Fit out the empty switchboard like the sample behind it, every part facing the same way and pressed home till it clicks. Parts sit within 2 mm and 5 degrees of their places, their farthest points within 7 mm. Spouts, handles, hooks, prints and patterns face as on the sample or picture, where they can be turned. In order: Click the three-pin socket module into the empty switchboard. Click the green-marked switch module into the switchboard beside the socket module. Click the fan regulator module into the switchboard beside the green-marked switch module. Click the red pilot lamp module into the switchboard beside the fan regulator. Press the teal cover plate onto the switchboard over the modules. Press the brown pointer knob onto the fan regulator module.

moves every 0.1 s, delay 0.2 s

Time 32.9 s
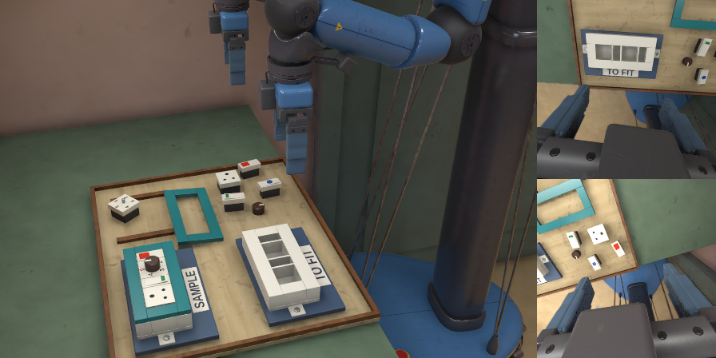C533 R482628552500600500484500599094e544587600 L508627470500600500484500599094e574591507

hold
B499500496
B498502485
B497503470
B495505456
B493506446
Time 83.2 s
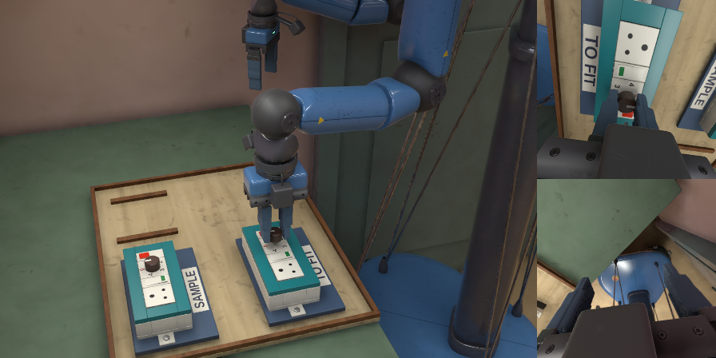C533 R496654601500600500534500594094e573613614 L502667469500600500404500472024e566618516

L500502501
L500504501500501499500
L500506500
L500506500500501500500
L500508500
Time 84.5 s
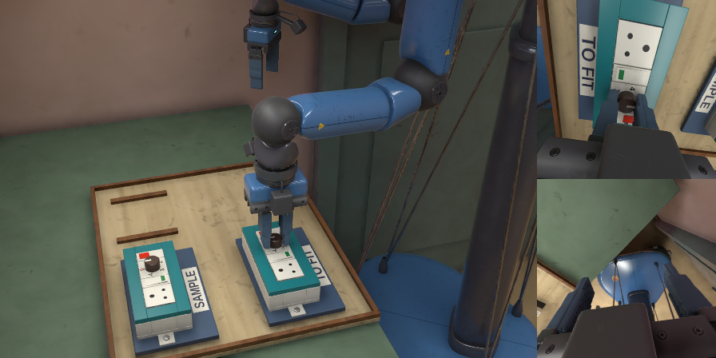C533 R497654602500600500534500594094e573613614 L502670469500600499404499473024e566618516

L500512500
L500507500
L500504500
L500502500501500500510
L500501500
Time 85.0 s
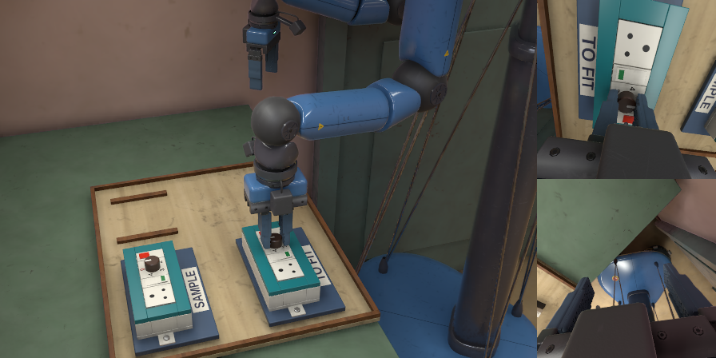C533 R496654601500600500534500594094e573613614 L502670469500600500404500473024e566618516

hold
hold
hold
hold
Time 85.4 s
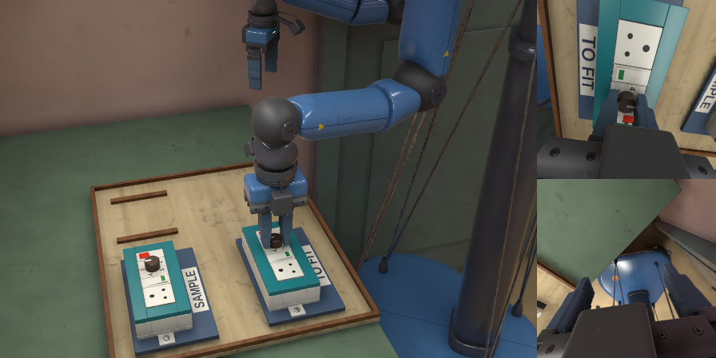C533 R496654601500600500534500594094e573613614 L502670469500600500404500473029e566618516

L500499500500500500526
L500495500
L500489501
L502481502
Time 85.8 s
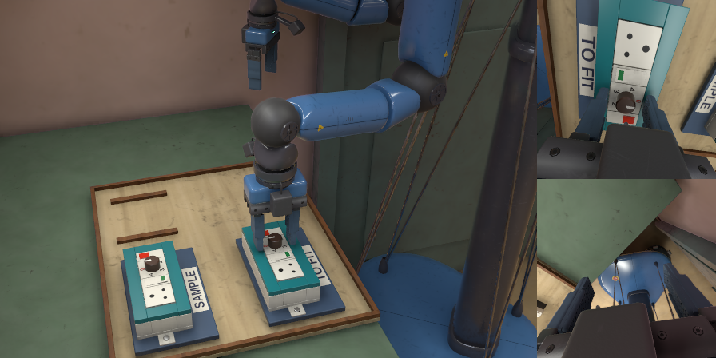C533 R496654601500600500534500594094e573613614 L502670469500600500404500473055e566618516

L505475503
L509473506
L511474508
L509479507
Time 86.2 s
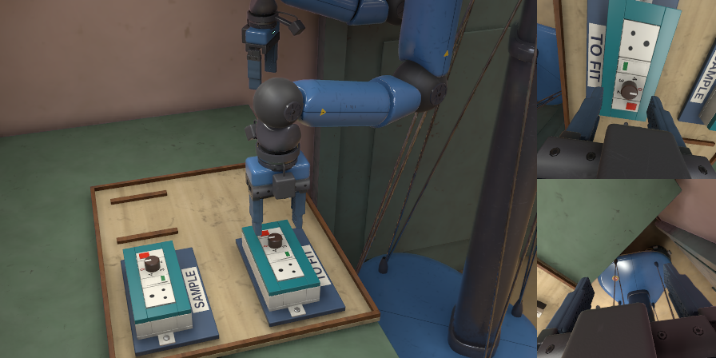C533 R496654601500600500534500594094e573613614 L503661470500600500404500473060e567618517

L506486504499500500500
L503494502
hold
L500500500
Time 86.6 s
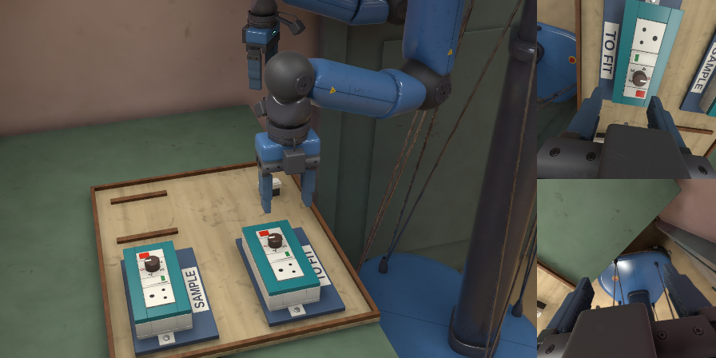C533 R496654601500600500534500594094e573613614 L507653473499600499404499473060e569618518

hold
hold
hold
hold
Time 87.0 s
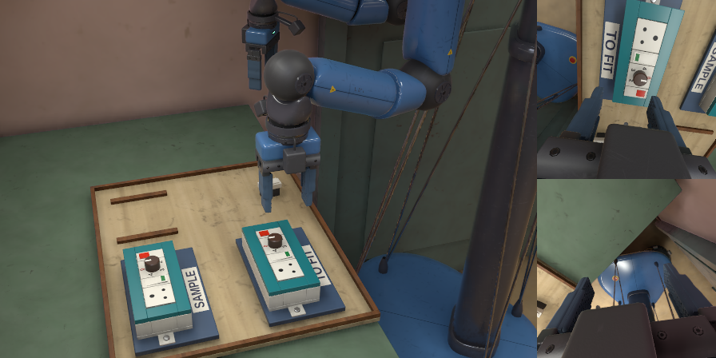C533 R496654601500600500534500594094e573613614 L507653473500600499404499473060e569618518

hold
hold
hold
hold
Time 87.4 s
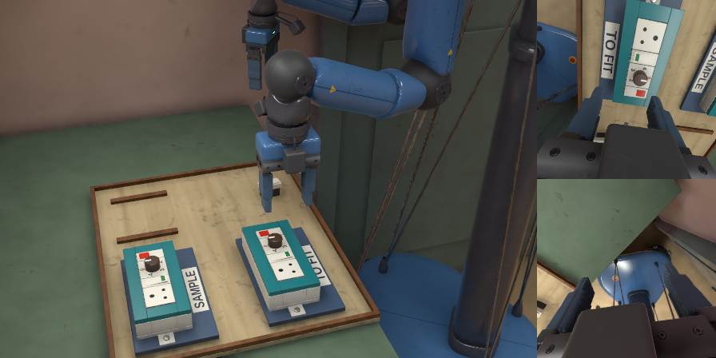C533 R496654601500600500534500594094e573613614 L507653473500600499404499473060e569618518

done
